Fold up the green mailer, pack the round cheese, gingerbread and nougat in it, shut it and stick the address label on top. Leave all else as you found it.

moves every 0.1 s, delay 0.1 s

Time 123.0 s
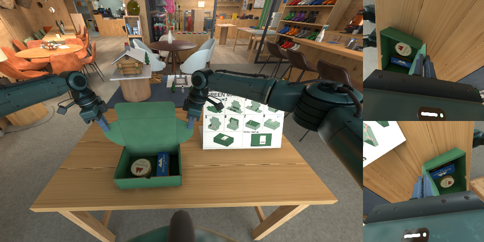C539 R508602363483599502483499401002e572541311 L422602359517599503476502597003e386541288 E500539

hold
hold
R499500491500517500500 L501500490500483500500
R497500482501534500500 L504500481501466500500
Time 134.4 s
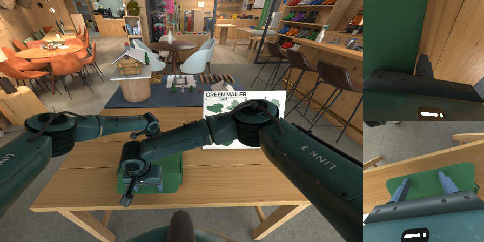C539 R469634312499600509400500499075e539553310 L467645374500597525498475597000e425558309 E500539

R503536503505499499500 L499503501
R503519505509500498500 L499500500
R502500509514501499500 L499496499
R501483511515501500500 L499491498
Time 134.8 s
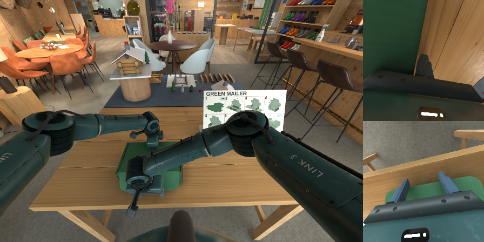C539 R469644312499598518400500498075e536555308 L467644373500597524498476597000e424557308 E500539

R502474511513500500500 L500487496e495487501
R502469514509500499500 L500485496e493487500
R501470517505501499500 L500485496e493488500
R501476519 L500485495
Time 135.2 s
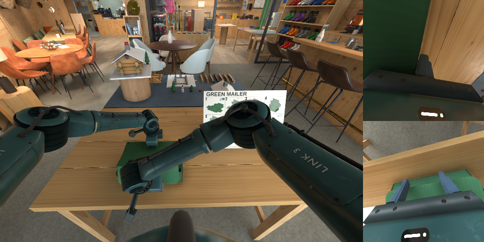C539 R469633316499594533400500498075e536547309 L467639373500597525498475597000e422552308 E500539

R501482520 L500486495
R501487520500500500500 L500487495
R501490521499500500485 L501489496
R501493518496500500500 L501493498
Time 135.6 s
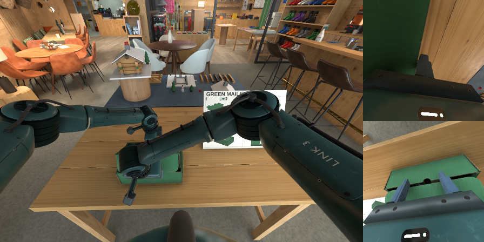C539 R469627323499595533400500498075e538545310 L467634371500597525498475597000e419549308 E500539

R501495513494500500467 L499499500
R501496506495501500500e501496501 L499508502
R501496502496501500463 L499518504
R501496502498500500500 L499523504
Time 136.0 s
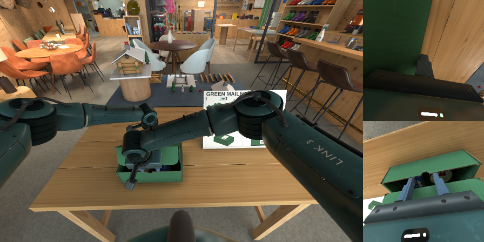C539 R469624327500597525400500498039e539543310 L467632372500597525498475597000e420549309 E500539

R502497504500500500465 L499525504e508510500
R501498505 L499526502
L499525501
L499520501
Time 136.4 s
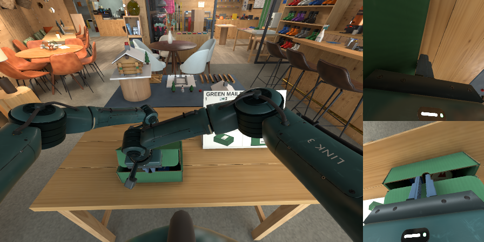C539 R469625327500597523400500498003e539544310 L467639373500597522498478597000e423554309 E500539

hold
L499506500
hold
hold
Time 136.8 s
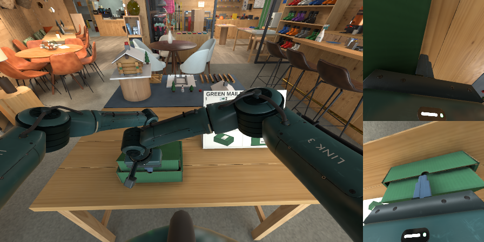C539 R469624327500597523400500498000e539543310 L467641373500597524497476597000e423554309 E500539

R502497491501501500510 L499508501
R501493480501501500520 L499510503502501501500
R501487478 L499511502
R503481482500500500520 L499510502
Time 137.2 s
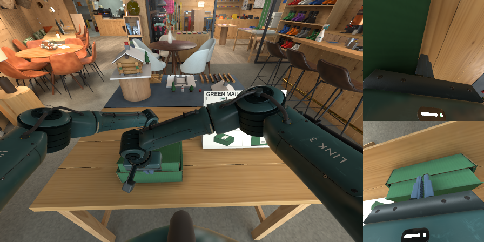C539 R469622321500597524400500499015e539541310 L467642374500597524498476597000e424556309 E500539

R512483489 L499510502
R521487495 L499510502
R525490498 L499510501
R524491498 L499509501
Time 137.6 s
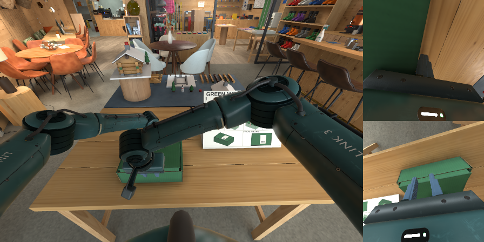C539 R475615317499597524400500498030e547536312 L467644374500597524498476597000e425557309 E500539

R515494499
R505498500
hold
hold
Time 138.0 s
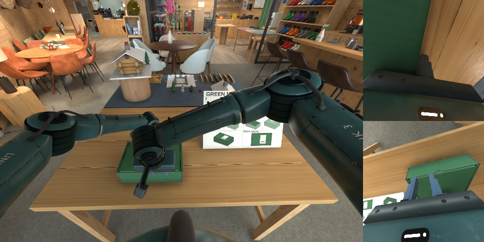C539 R481612316499597524400500498030e551535312 L467645374500597524498476597000e426557309 E500539

hold
hold
R500501501
R500501502
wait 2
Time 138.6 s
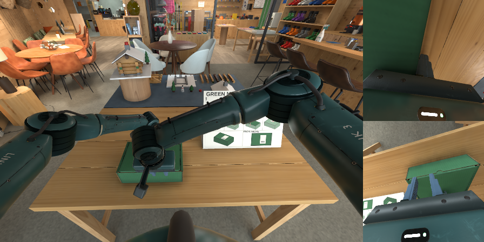C539 R481613316500597524400500498030e551535312 L467645374500597524498476597000e426557309 E500539

hold
R522485505501500500520 L499480502
R543470509503500500500 L499454502
R552463509504501500500e553471492 L499437501e482461500
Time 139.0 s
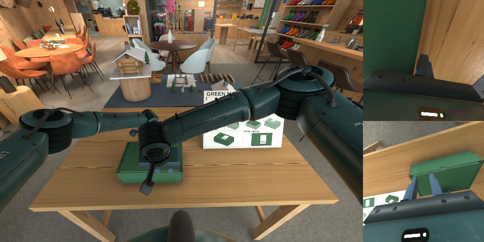C539 R490606318500596526400500499030e561530311 L467636374500597525499475597000e422552308 E500539

R552464509504501500500e553473487 L497440496501498499540e482462497
R551464510504500500500e555475481 L491449490501489496540
R551464510504500499500 L488459482502479492540
R551464509503500499500 L485461476503474490537
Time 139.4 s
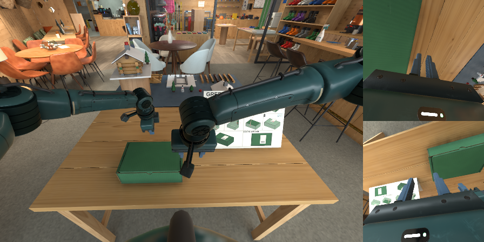C539 R512591323500594533400500499050e585520303 L464613370501596528482473594022e411538305 E500539

R551464509503500500500 L483460472503472489500
R551464510504500500500 L483460472502472489500e467478477
R551464510504501500500 L482460472502472489500
R551464510504501500500 L482459471503472490500
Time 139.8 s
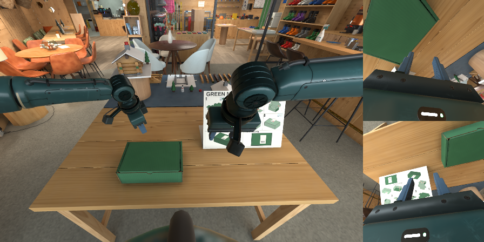C539 R535575327499592539400499500050e607517288 L456595358504594533441475577050e396529295 E500539

R551464510504500499500e536502460 L482459471503472490500
R551464510504500500500e531503460 L482459471502472489500
R546468509503500500500 L482461472502472489500
R529480506 L481460472502472489500
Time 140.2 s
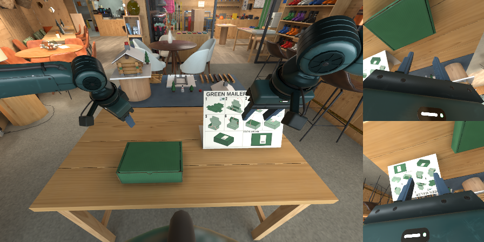C539 R557560332499590544400500500050e622520271 L449577346503592539412484544050e384524282 E500539

R510493502 L481459471502472489500
L480459471502472490500
L482462474502474491500
L490476484502483494500
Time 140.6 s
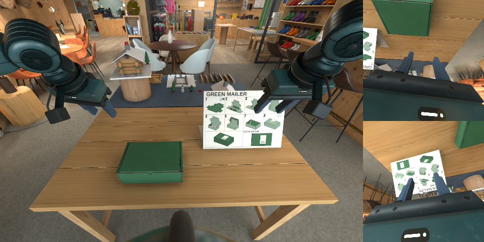C539 R559558332500590544400500500050e623520270 L440560333500590544400498505050e377521270 E500539

L497492495
R500501501 L499500500
hold
R500500500
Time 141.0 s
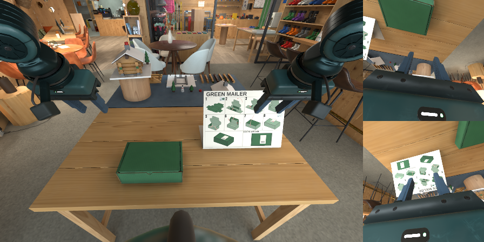C539 R559558332500590544400500500050e623520270 L439558332500589545400500499050e376521269 E500539

B500499500
B499498501
B498496502
B497494503
B496492504
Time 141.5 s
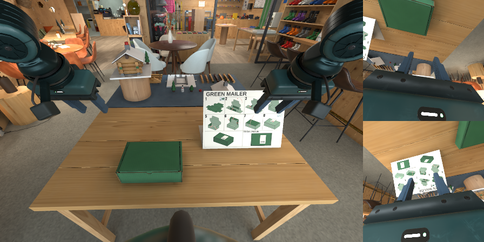C539 R559558332500590544400500500050e623520270 L439558332500589545400500499050e377521268 E500539

B496491505
B495490505
B495488506
B494486507
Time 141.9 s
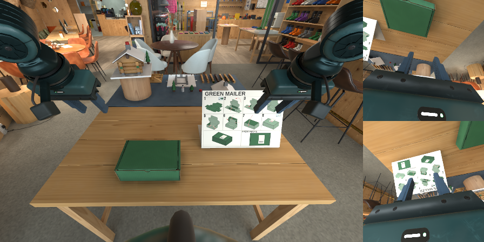C539 R559558332500590544400500500050e623520270 L439558332500589545400500499050e377521268 E500539

B493484507
B492483508
B491481509
B491480510
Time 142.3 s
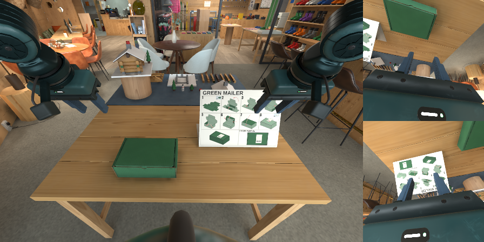C539 R559558332500590544400500500050e623520270 L439558332500589545400500499050e377521268 E500539

B491479510
B490477511
B489475512
B488474512
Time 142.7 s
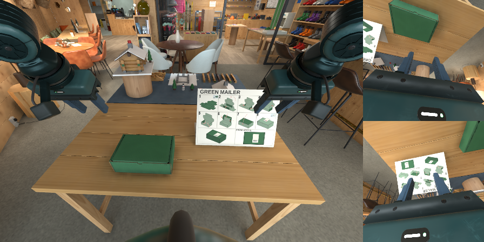C539 R559558332500590544400500500050e624520270 L439558332500589545400500499050e378521267 E500539

B488473513
B488472514
B487471514
B486470514
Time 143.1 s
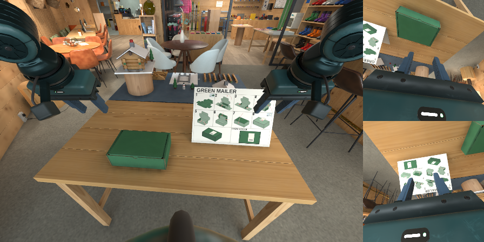C539 R559558332500590544400500500050e624520269 L439558332500589545400500499050e378521267 E500539

B486468515
B486467516
B485466517
B485465517
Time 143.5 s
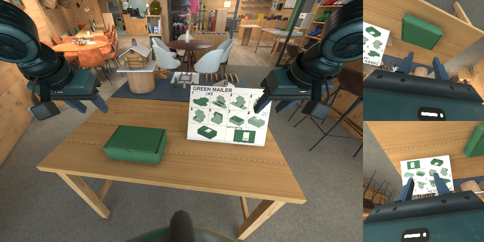C539 R559558332500590544400500500050e624520270 L439558332500589545400500499050e378521267 E500539

B484465517
B484464517
B484463518
B484462518
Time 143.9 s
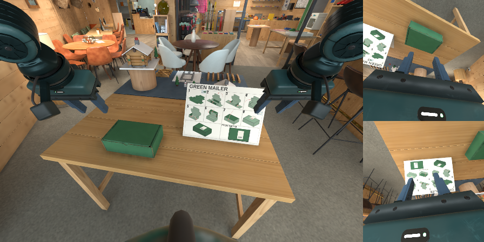C539 R559558332500590544400500500050e624520270 L439558332500589545400500499050e378521267 E500539

B483461519
B483461519
B482461519
B482460519
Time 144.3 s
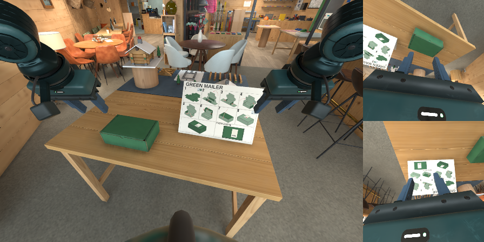C539 R559558332500590544400500500050e624520270 L439558332500589545400500499050e378521267 E500539

B482460519
B482460519
B482460519
B483459520
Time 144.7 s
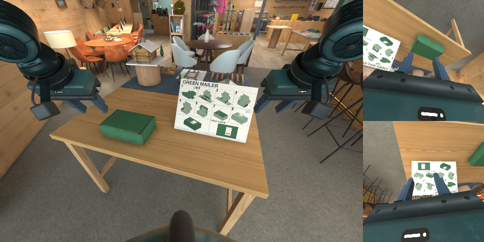C539 R559558332500590544400500500050e624520270 L439558332500589545400500499050e378521267 E500539

B483459520
B482459520
B482459519
B482459519
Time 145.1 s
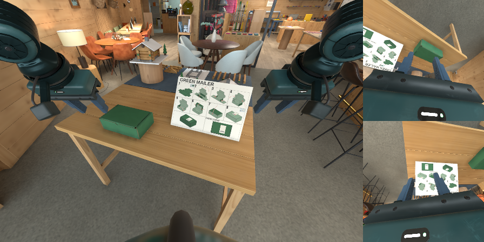C539 R559558332500590544400500500050e624520270 L439558332500589545400500499050e378521267 E500539

B482460519
B482460520
B483460520
B483460519
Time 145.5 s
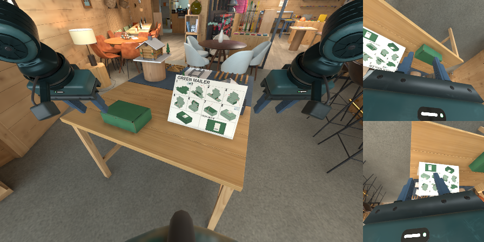C539 R559558332500590544400500500050e624520270 L439558332500589545400500499050e378521267 E500539

B483461519
B483462518
B483463518
B483463518
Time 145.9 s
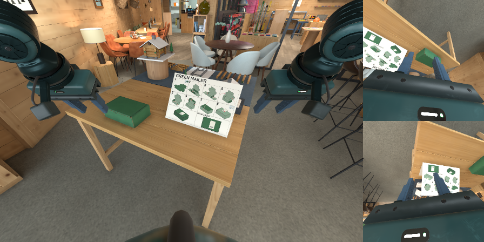C539 R559558332500590544400500500050e624520270 L439558332500589545400500499050e378521267 E500539

B484464517
B485464517
B485465517
B485466516
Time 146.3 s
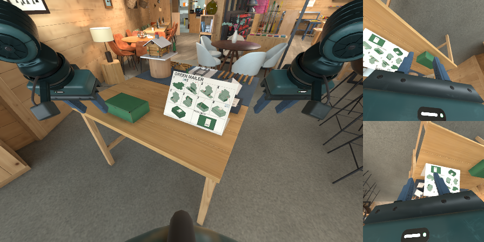C539 R559558332500590544400500500050e624520270 L439558332500589545400500499050e378521267 E500539

B486468515
B486469515
B486469515
B487470515
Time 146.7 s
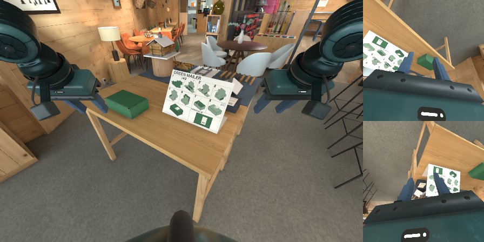C539 R559558332500590544400500500050e624520269 L439558332500589545400500499050e378521267 E500539

B488472514
B488473513
B489475512
B489476512
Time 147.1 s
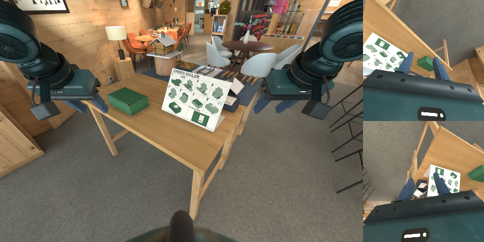C539 R559558332500590544400500500050e624520270 L439558332500589545400500499050e377521267 E500539

B490477511
B490478510
B491480509
B492482509
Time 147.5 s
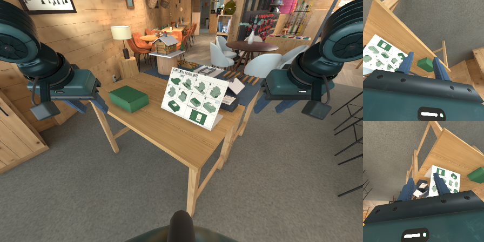C539 R559558332500590544400500500050e623520270 L439558332500589545400500499050e377521268 E500539

B492484508
B493485507
B494486507
B495488506
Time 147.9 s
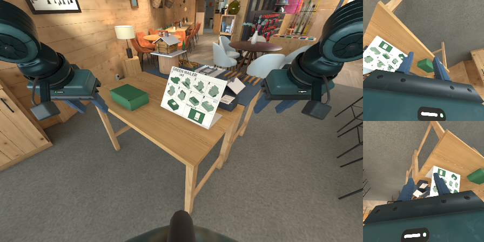C539 R559558332500590544400500500050e623520270 L439558332500589545400500499050e377521268 E500539

B495490505
B496491504
B497492504
B497494503
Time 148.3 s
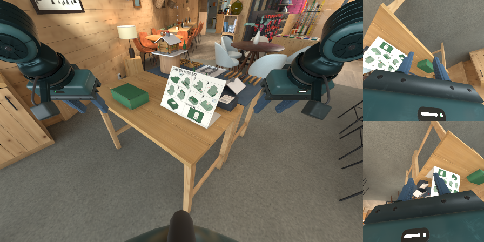C539 R559558332500590544400500500050e623520270 L439558332500589545400500499050e377521269 E500539

B498496502
hold
B502499502
B510494511
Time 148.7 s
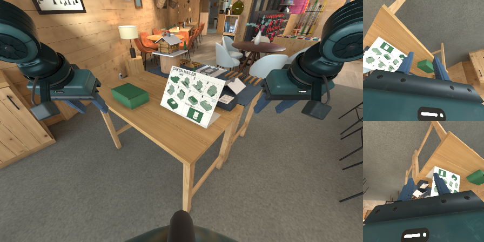C539 R559558332500590544400500500050e622520270 L439558332500589545400500499050e376521269 E500539

B524486525
B537480539
L502501504499500500500 B545476547
R500501502500500500500 L500501502 B548474550
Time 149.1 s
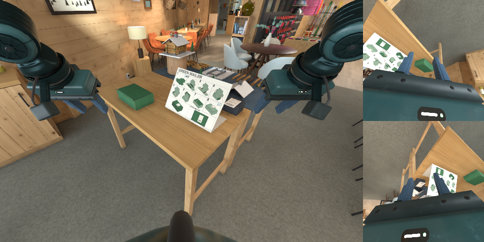C539 R559558332500590544400500500050e623520275 L439558332500589545400500499050e377521269 E500539

B547475548
B540479541
B529484531
B515492517
